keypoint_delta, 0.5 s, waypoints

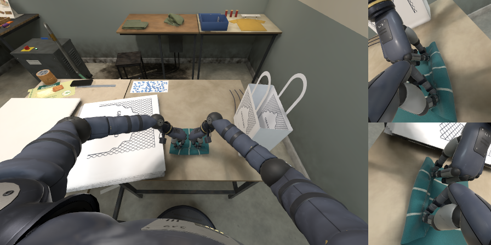R 76 714 371, 20 96 -18, -94 24 23, 0, tips 15 39 125, 17 51 126, 6 45 63, -10 43 56, -22 42 51. L -24 713 370, 0 98 -18, -98 -4 -18, 0, tips 15 -32 123, 18 -46 124, 6 -45 63, -10 -43 56, -22 -42 51. Base. Camera 742, 0 80 60, 100 0 0

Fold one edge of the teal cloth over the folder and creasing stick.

R507500498521495495477506506t501479499i498525500m500498509r500497508l501497505 L493500498479499496522501504t500513501i497471501m500502509r500502509l501503508 B500500500
